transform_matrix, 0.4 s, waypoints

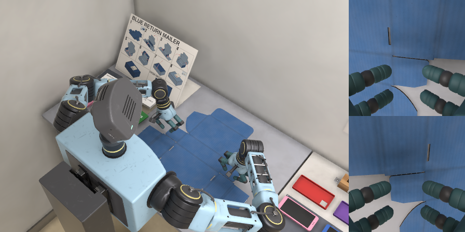R 472 -162 54, -1 26 -97, 0 97 26, 34, tips 19 -25 110, 19 25 110, -19 25 110, -19 -25 110. L 472 169 54, 0 -26 -97, 0 97 -26, 34, tips 19 25 110, 19 -25 109, -19 -25 109, -19 25 109. Base. Camera -309 -546 1410, 48 43 -77, 66 -75 0
right matrix: -1.000 -0.003 -0.006 0.472 -0.004 0.966 0.259 -0.162 0.005 0.259 -0.966 0.054; gripper: 0.034; thumb: 0.019 -0.025 0.110; index: 0.019 0.025 0.110; middle: -0.019 0.025 0.110; ring: -0.019 -0.025 0.110
left matrix: -1.000 -0.002 -0.002 0.472 -0.002 0.965 -0.261 0.169 0.002 -0.261 -0.965 0.054; gripper: 0.034; thumb: 0.019 0.025 0.110; index: 0.019 -0.025 0.109; middle: -0.019 -0.025 0.109; ring: -0.019 0.025 0.109
base: 0.000 0.000 0.000

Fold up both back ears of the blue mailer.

right matrix: -1.000 0.006 0.004 0.491 0.006 0.966 0.260 -0.166 -0.002 0.260 -0.966 0.006
left matrix: -1.000 -0.002 0.002 0.490 -0.002 0.966 -0.260 0.180 -0.002 -0.260 -0.966 0.006; index: 0.019 -0.025 0.110; middle: -0.019 -0.025 0.110; ring: -0.019 0.025 0.110
